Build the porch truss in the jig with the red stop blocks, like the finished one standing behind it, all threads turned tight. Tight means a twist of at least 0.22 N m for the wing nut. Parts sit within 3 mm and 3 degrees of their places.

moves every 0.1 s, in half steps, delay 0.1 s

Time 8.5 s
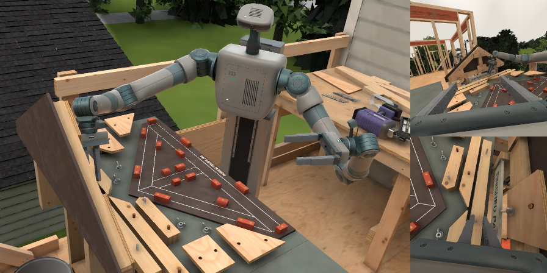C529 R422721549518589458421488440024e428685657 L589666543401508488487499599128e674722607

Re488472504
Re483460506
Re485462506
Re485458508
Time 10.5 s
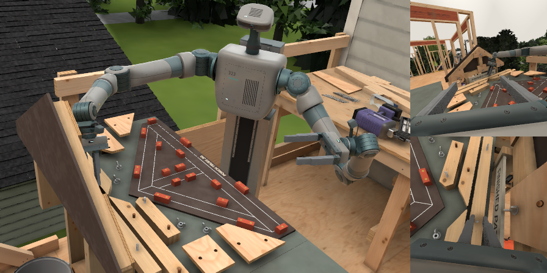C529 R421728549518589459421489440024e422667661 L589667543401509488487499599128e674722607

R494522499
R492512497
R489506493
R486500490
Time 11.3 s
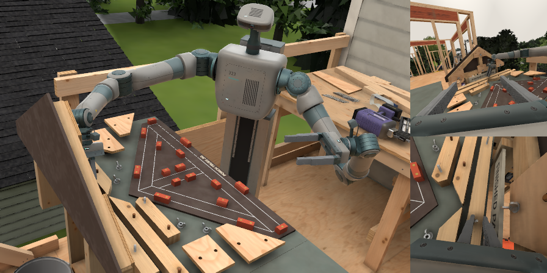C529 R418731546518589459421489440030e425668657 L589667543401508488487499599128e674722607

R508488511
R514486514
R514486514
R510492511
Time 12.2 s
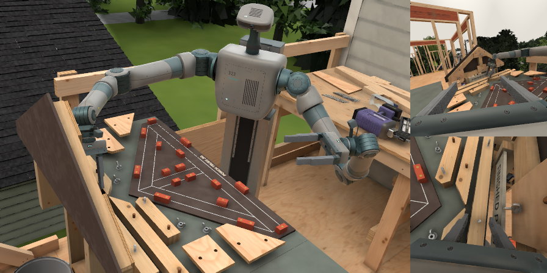C529 R420729548518589459421488440062e423668660 L589666543401508488487499599128e674722607

R500558498
R498550498
R496532501
hold
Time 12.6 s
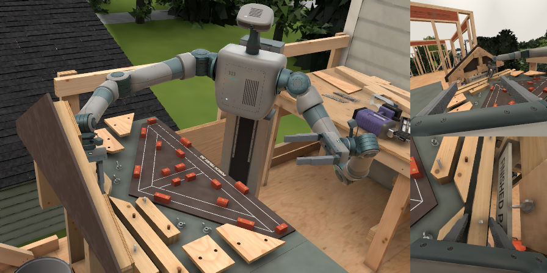C529 R420739547518589459421488440062e424673659 L589667543401509488487499599128e674722607

hold
R500498502498500500460
R500498502500500500460
R501498504500500500460
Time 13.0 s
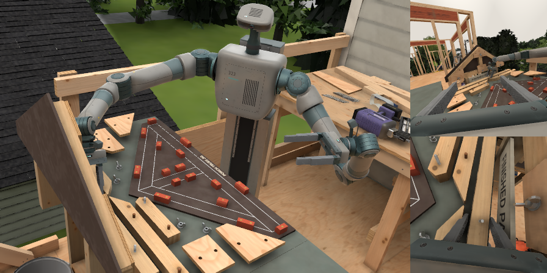C529 R420740547518589458421488440053e424673659 L589666543401508488487499599128e674722607

R501500504500500500490
R498500502498500500490
R498500500498500500490
R498500500498500502490
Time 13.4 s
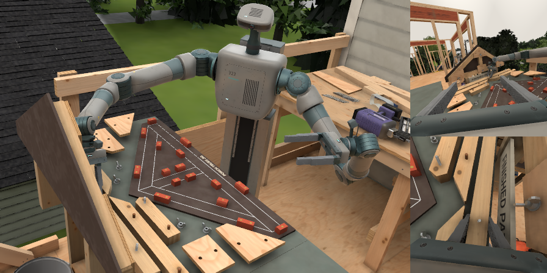C529 R421739547518589459421489440050e425673659 L589666543401508488487499599128e674722607

hold
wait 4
R501470504
R505436505
R512394511
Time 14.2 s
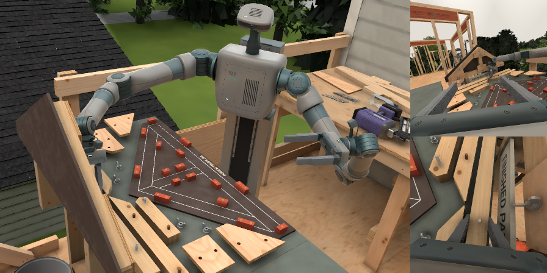C529 R420739547518589459421488440050e424671660 L588667543401509488487499599128e674722607

R525368517498498498500
R547378536497498496500
R572404551
R594444566499498496500
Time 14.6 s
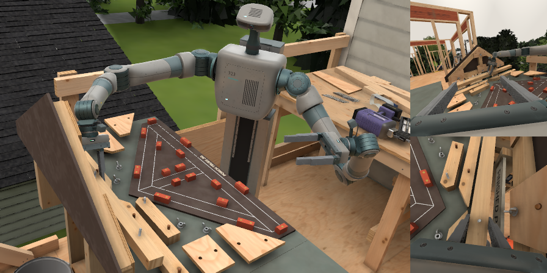C529 R425719551517590459420488441050e419661665 L589666543401508488487499599128e674722607

R607472574501496496500
R616488577501496494500e476492544
R618492579503496494500e481496535
R618494579e486494528
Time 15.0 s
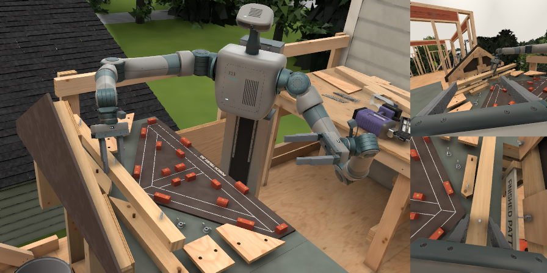C529 R443715563518590459420489441050e414659675 L588666543401508488488499599128e674722607

R618494579503496495500e491496519
R618494579501496496500e494496513
R618494577501496496500e497498506
R618494577501496494500e499494504
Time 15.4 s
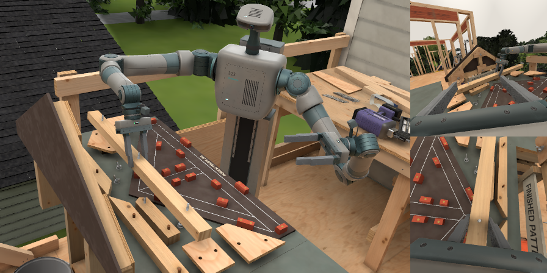C529 R464715576519590460419492441050e412658679 L588666543401508488488499599128e674722608

R616494579503496494500
R616494579
R616492577503494495500
R618494577
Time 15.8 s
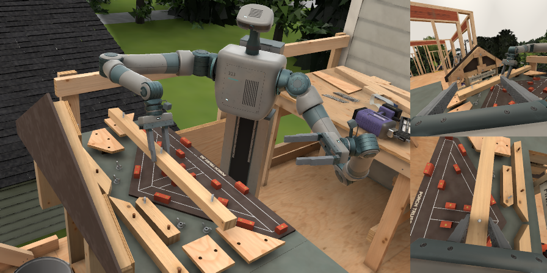C529 R481715587521590461419494442050e412657679 L588667543401508488487499599128e674722607

R618494577503496495500
R616496579503496495500e524496454
R616496579503496495500e531494445
R614502577e534494441
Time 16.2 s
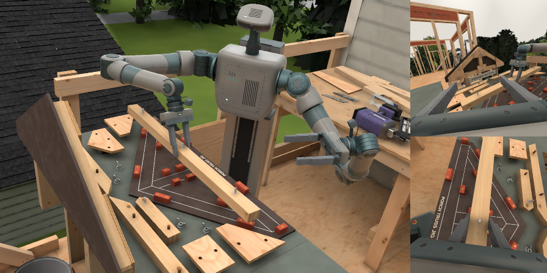C529 R504715601523590463419497442050e416656670 L589666543401508488487499599128e674722607

R609512574503494495500
R587532559
R558550540
R528556524
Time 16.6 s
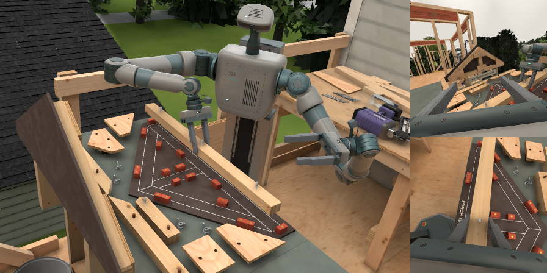C529 R521719612526589464420499440050e423660660 L589667543401508488487499599128e674722607

R510544515
R501524508
hold
hold
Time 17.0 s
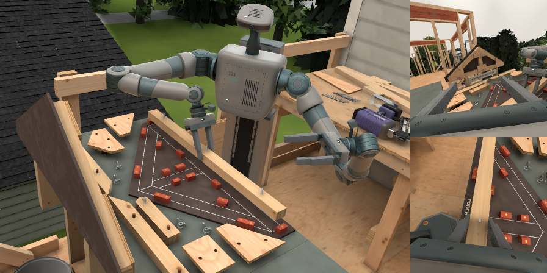C529 R524727614526590465421500439050e424665659 L588666543401509488487499599128e674722607

hold
hold
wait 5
R496508503
R496520503500502498500e499518506
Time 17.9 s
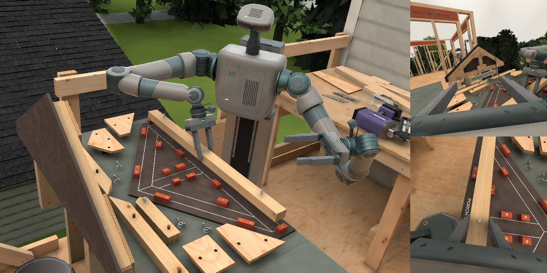C529 R524727614526590465421499439050e424666659 L589667543401508488487499599128e674722607

R499528504e501520504
R499528504
R499528504
R501528504
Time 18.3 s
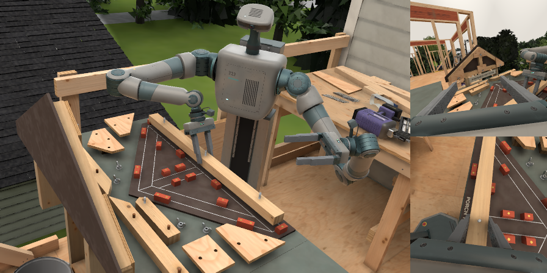C529 R523733614527590464420500440050e424670660 L589667543401508488487499599128e674722607

R499524504
R499518504502500502500
R499510504
hold
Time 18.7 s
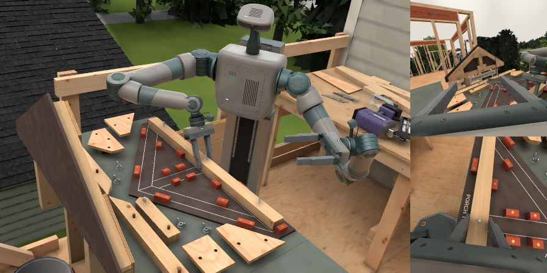C529 R523737614527590465420500440050e424673660 L589667543401508488487499599128e674722607

hold
R499494504
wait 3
R500498502500500500512
hold
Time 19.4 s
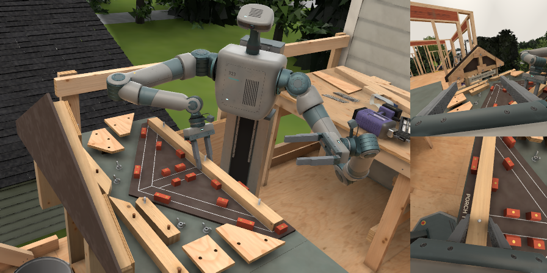C529 R524738614526590465420500440061e424674660 L589667543401508488487499599128e674722607

hold
hold
hold
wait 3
R498468502
